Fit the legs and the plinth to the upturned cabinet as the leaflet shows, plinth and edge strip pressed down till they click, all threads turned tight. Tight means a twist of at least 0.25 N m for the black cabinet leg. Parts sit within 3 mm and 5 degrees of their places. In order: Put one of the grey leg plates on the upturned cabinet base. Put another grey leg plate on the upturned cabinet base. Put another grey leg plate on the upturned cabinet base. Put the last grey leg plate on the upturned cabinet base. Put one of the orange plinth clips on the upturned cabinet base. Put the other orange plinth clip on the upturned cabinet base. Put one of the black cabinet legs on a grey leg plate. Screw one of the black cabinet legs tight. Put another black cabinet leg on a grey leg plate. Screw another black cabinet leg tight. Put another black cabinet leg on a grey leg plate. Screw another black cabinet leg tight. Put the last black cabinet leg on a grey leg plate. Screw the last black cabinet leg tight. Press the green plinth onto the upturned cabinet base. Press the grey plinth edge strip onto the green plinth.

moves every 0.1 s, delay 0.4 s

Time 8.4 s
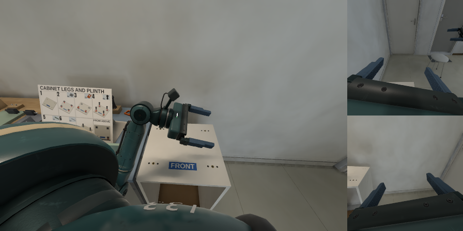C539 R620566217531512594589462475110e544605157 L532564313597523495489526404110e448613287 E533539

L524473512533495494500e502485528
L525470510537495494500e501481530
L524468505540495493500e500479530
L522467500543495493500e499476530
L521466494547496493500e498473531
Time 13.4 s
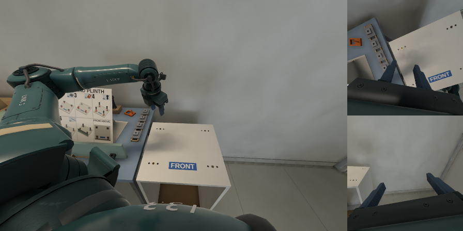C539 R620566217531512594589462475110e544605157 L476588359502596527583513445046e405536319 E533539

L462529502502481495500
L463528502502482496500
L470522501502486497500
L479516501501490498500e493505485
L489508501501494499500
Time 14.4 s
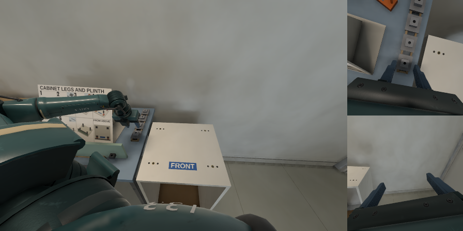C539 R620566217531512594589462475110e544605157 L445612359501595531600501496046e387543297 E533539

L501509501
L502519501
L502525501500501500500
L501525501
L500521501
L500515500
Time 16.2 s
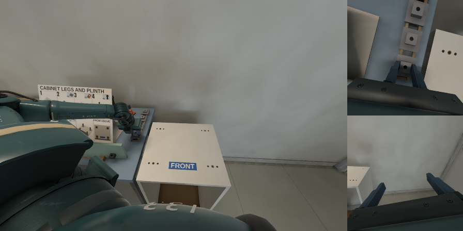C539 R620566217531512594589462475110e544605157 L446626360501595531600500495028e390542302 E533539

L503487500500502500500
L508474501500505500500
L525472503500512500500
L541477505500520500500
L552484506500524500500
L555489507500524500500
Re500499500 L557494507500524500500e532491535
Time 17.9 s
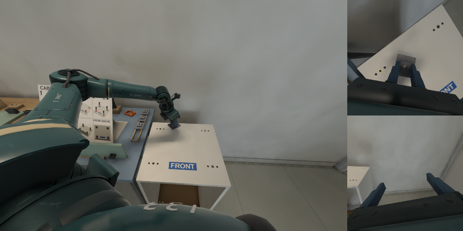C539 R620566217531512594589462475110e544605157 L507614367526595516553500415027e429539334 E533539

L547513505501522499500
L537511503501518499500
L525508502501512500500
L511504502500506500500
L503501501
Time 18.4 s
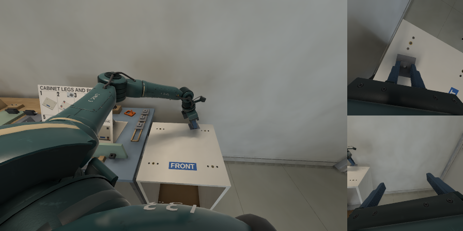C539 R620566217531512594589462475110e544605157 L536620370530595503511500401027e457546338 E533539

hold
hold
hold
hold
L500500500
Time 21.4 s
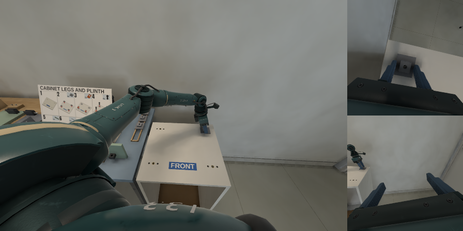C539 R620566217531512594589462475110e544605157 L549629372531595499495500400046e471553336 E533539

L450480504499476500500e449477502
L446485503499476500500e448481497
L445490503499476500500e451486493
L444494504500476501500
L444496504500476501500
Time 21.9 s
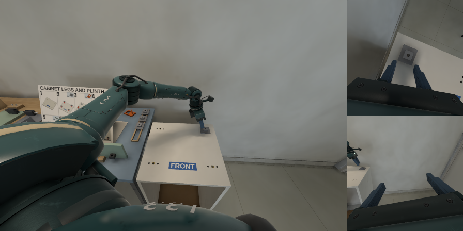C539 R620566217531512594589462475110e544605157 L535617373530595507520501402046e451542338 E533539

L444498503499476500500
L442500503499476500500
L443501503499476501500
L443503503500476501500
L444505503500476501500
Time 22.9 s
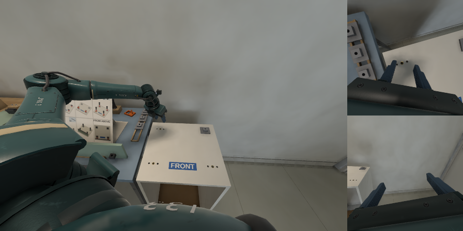C539 R620566217531512594589462475110e544605157 L475614375513595528590500456046e406539320 E533539

L472507501500488500500
L486504501500494500500
hold
L500500500
hold
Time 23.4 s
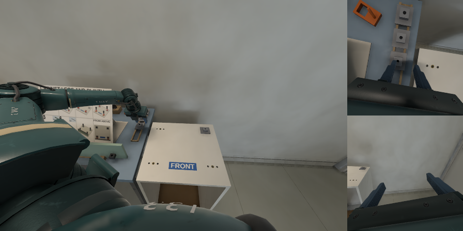C539 R620566217531512594589462475110e544605157 L449619376502595531600500492046e396541310 E533539

hold
L500507503
L500514507500501500500
L500516506
L500513502
L500508500
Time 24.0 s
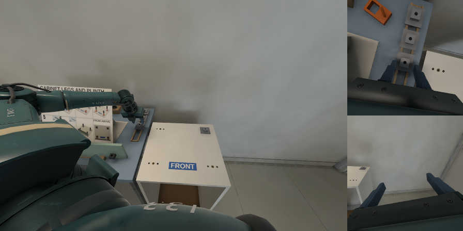C539 R620566217531512594589462475110e544605157 L447620376501595531600500496046e396542310 E533539

hold
hold
hold
L500500500500500500460
L500500500500500500460
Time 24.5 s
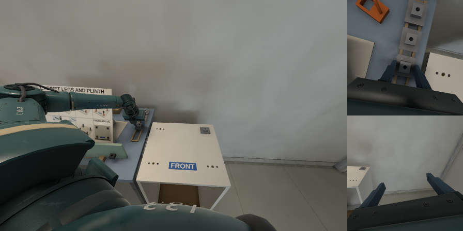C539 R620566217531512594589462475110e544605157 L447626378501595531600500495046e398542313 E533539

L500500500500500500460
hold
hold
hold
hold
hold
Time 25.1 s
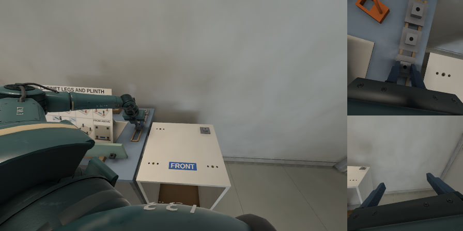C539 R620566217531512594589462475110e544605157 L447626378501595531600500495027e398542313 E533539

L502487498500502500500
L507474495500504500500
L522471486500511500500
L536476477500518500500
L544484472500521500500
Re501500500 L547489470500522500500e508495510
L548494469500522500500
L548496469500522500500
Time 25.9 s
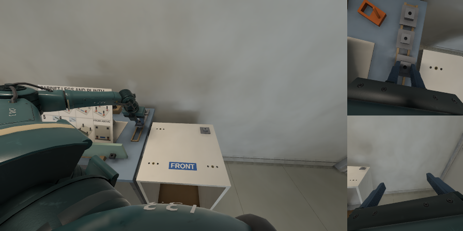C539 R620566217531512594589462475110e544605157 L453616374505595530599500483027e396541310 E533539

L548500468499522500500
L548501468499522500500
L548503468500521500500e527494522
L548503468500521499500e534494523
L547504468500521499500e537496522
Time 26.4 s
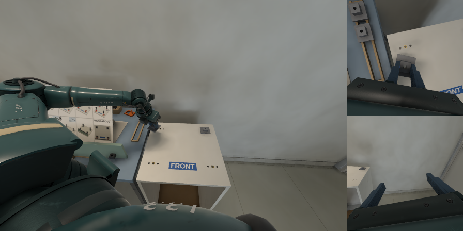C539 R620566217531512594589462475110e544605157 L479612357516595526583501445027e404539318 E533539

L547506468500522500500
L547508467499522500500
L547509468499521500500
L546510468500521499500e549503514
L545511468500522499500e549503511
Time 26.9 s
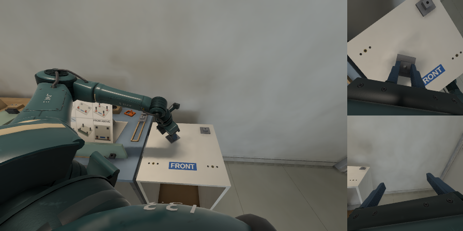C539 R620566217531512594589462475110e544605157 L504613340525595517555501416027e422537331 E533539

L544512469500521500500e548506508
L541512471500520499500e547508504
L532511477500515499500e536506501
L522507484500511499500e526504499
L511504492e513504499
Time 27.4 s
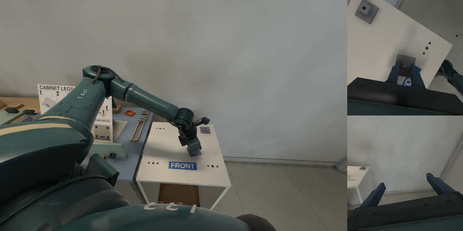C539 R620566217531512594589462475110e544605157 L529619323530595505517500401027e449539338 E533539

L504501498
L500500500500500500500
L500500500
hold
hold
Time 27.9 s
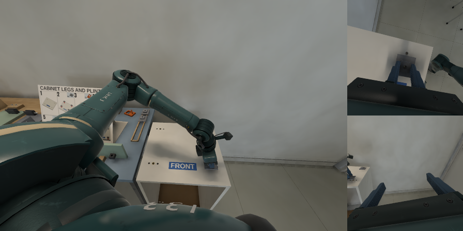C539 R620566217531512594589462475110e544605157 L542624314531595499496501400027e461542338 E533539

hold
L505500500499501500500
L510502500
L509504500
L505505500
L503504500
L501503500
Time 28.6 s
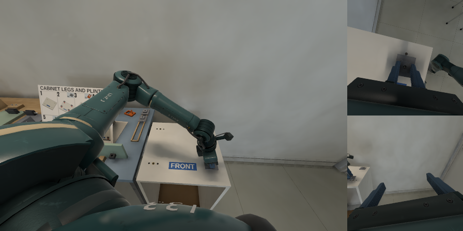C539 R620566217531512594589462475110e544605157 L544624314531595498495500400027e463542338 E533539

L500505500
L499507500
L500508500
L500508500
L500505500
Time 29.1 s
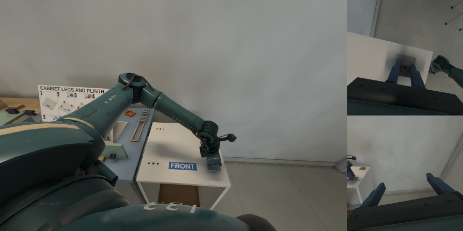C539 R620566217531512594589462475110e544605157 L546626314531595498495500400027e464544338 E533539

hold
hold
L500501500
L500500500500501500519
hold
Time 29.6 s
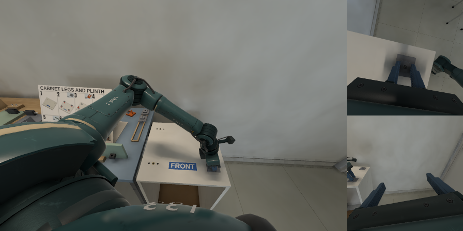C539 R620567217531512594589462475110e544605158 L546629314530595498495500400027e465545338 E533539

L500499500
hold
hold
hold
L496488503500497500500
L490476508500494500500
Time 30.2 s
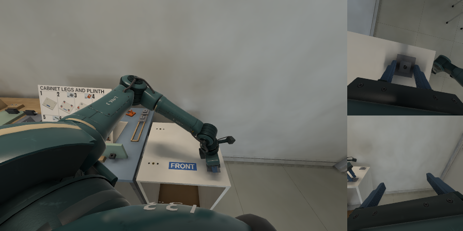C539 R620566217531512594589462475110e544605157 L546629314530595498494500400046e465545338 E533539

L478474519500488500500
Re500500499 L467478528500483499500e459485501
L460483533500481499500e451486498
L458488534500481500500
L457492535500480500500
L457495535500480500500
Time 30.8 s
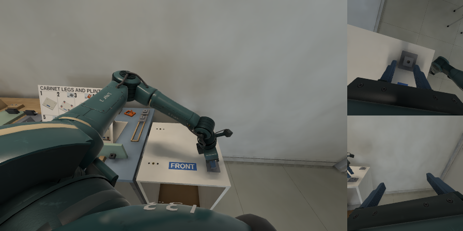C539 R620567217531512594589462475110e544605157 L539620320531595502508500400046e452539338 E533539

L456496536500480500500
L456497537501481500500e460500484
Re501501500 L456498537501481500500e464499483
L457498535500480500500e467501483
L457500535500480500500e473501484
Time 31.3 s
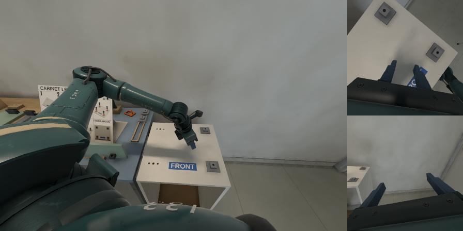C539 R620567217531512594589462475110e544605157 L516614338529595513543500410046e427538333 E533539

L456502535501481500500e476503484
L456502536501481500500e479503485
L456502536501480500500e483503487
L458503536501480500500
L457504536501480500500
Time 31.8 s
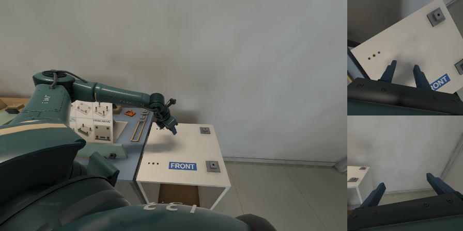C539 R620567217531512594589462475110e544605157 L492614357523594524573500431046e410538323 E533539

L457505536501481500500
L457506536501481500500
L458507534501481500500
L461507532501482500500
L470505525501486500500
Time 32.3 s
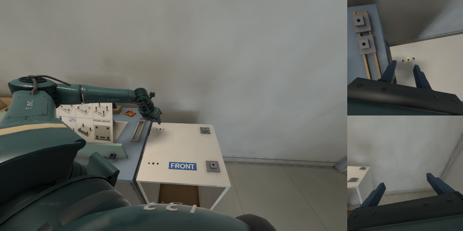C539 R620566217531512594589462475110e544605157 L469615376513594532593500462046e403540318 E533539

L480504517500491500500
L490502509500495500500
hold
L500500501
L500500500
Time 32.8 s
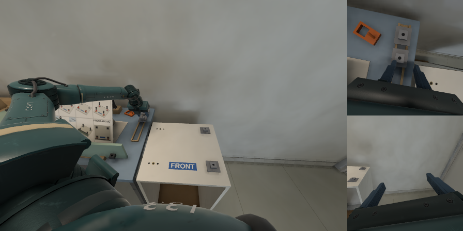C539 R620566217531512594589462475110e544605157 L449619392503594535600500492046e404541318 E533539

hold
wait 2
L500507504e504498505
L499515507e508499507
L500516506
L500514501
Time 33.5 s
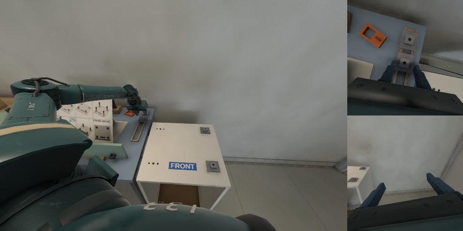C539 R620566217531512594589462475110e544605157 L448619394502594535600500495046e404541319 E533539

L500508500
hold
hold
hold
L500500500501500500460
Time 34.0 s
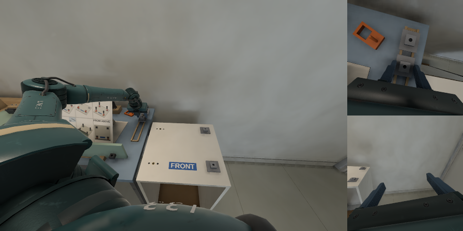C539 R620566217531512594589462475110e544605157 L447626396502594535600500495046e408542321 E533539

L500500500501500500460
L500500500500500500460
L500500500500500500466
hold
hold
hold
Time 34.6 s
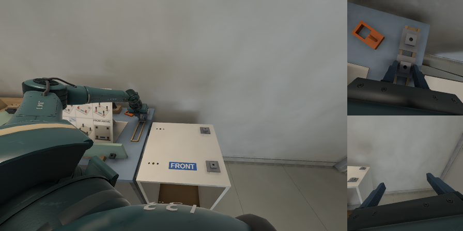C539 R620566217531512594589462475110e544605157 L447626396502593536600500495030e407542321 E533539

hold
L501489499500502500500
L502479498500505500500
L507479495500514500500
L513486492500523500500
L516492490500527500500
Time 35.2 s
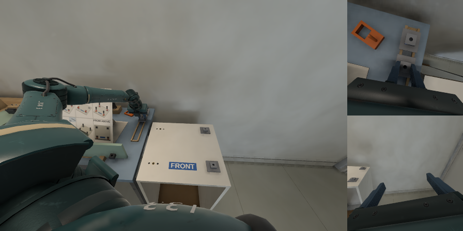C539 R620566217531512594589462475110e544605157 L448624396502593536600500494027e407541321 E533539

L518496488500528500500
L519500486500528500500
L519502486500529500500
L519503486500529500500
L519503486500529500500
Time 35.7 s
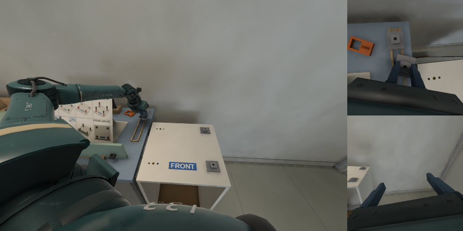C539 R620566217531512594589462475110e544605157 L454617391516593532589500455027e403541318 E533539

L519505486500529500500
L518506486501529500500e506499506
L518506486501528500500e507498507
L517506486500528500500
L515506486500526500500
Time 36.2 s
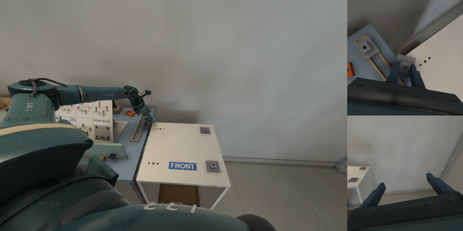C539 R620566217531512594589462475110e544605157 L465619384530593519554500416027e404542318 E533539

L513506488500524500500
L510505491500518500500
L507503494500512500500
L503501497
hold
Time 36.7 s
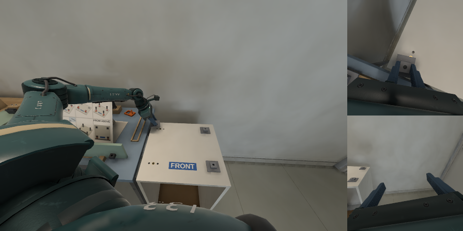C539 R620566217531512594589462475110e544605157 L473622376536593503507500400027e409542322 E533539

hold
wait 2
L506501499500501500500
L511503499
L511505499
L507506499
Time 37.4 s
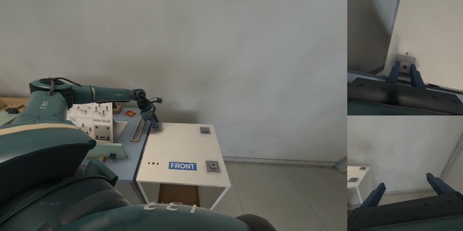C539 R620566217531512594589462475110e544605157 L475623375536593499496500400027e410542323 E533539

L503505499
L500504500
L500505500
L500507500
L500508500
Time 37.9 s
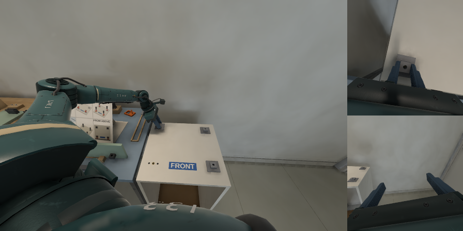C539 R620566217531512594589462475110e544605157 L479625374536593498495500400027e413543325 E533539

L500508500
hold
hold
hold
L500501500
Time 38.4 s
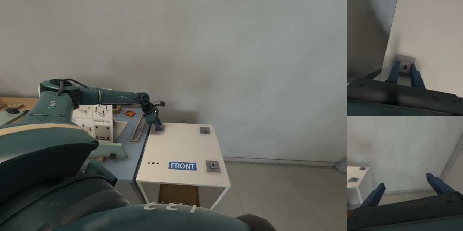C539 R620566217531512594589462475110e544605157 L479629374536593498495500400027e414544326 E533539

L500500500500500500519
hold
hold
hold
hold
hold
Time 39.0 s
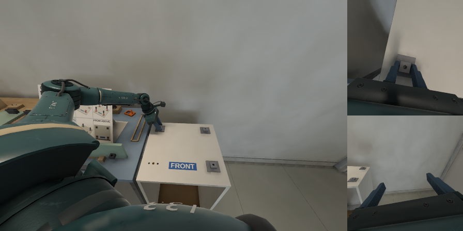C539 R620566217531512594589462475110e544605157 L479629374536593498495500400041e414544326 E533539

L499490501500497500500
L497480504500493500500
L492476510500484501500
L487479516499477502500
L484484520499473502500e494492496
L482488522499472502500e496493498
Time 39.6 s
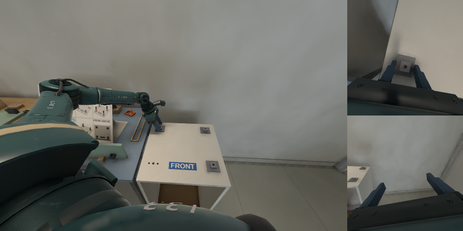C539 R620566217531512594589462475110e544605157 L479625375536593500500500400046e412543325 E533539

L481491524499473501500e498496499
L480494524499473501500e501498500
L479497525499472502500e503498501
L479499525499472502500e507497504
L480500525499472501500
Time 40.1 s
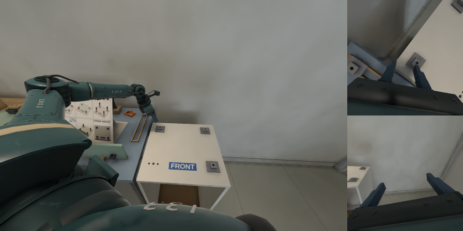C539 R620567217531512594589462475110e544605158 L470617386529595515547499412046e409540323 E533539

L481501524499473501500
L480504524498473501500
L480505524498473501500
L482506523498474501500
L484506521498476501500
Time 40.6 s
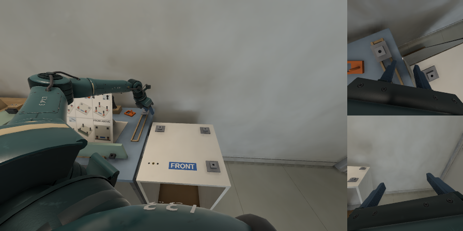C539 R620566217531512594589462475110e544605157 L459616399516596525585500447046e413539325 E533539

L488506516499481500500
L492504510500487500500
L496502505
hold
L500500500500500500500
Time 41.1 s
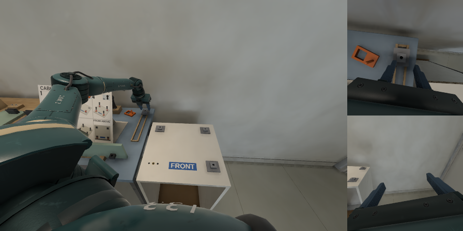C539 R620566217531512594589462475110e544605157 L449619410503597526599500489046e422541330 E533539

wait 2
L499507504
L498514508
L498516506
L499514503500499500500
L500508500
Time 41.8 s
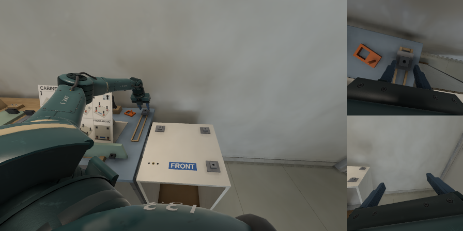C539 R620566217531512594589462475110e544605157 L448620412502597526600500494046e424542332 E533539

hold
hold
hold
hold
L500500500500500500460
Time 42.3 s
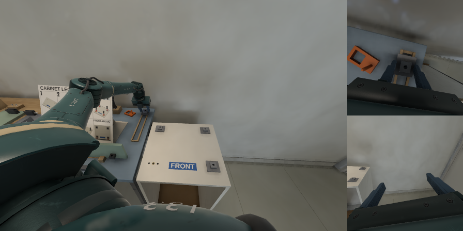C539 R620566217531512594589462475110e544605157 L448626414501597526600500495046e427546333 E533539

L500500500500500500460
L500500500500500500460
L500500500500500500464
hold
hold
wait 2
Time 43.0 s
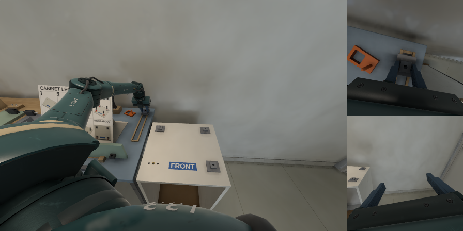C539 R620566217531512594589462475110e544605157 L448626414501597526600500495028e427546333 E533539

L501487498500502500500
L502474493500505500500
L506470478500513500500
L509476462500520501500
L512484452500524501500
L513490447500525500500
L513496446499525500500
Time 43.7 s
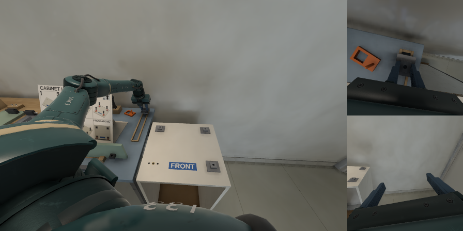C539 R620567217531512594589462475110e544605157 L449619412503597526599500490027e420541330 E533539

L513499446499524500500
L514502445499525500500
L514503445499525500500
L513505446499525500500
L513507446499525500500
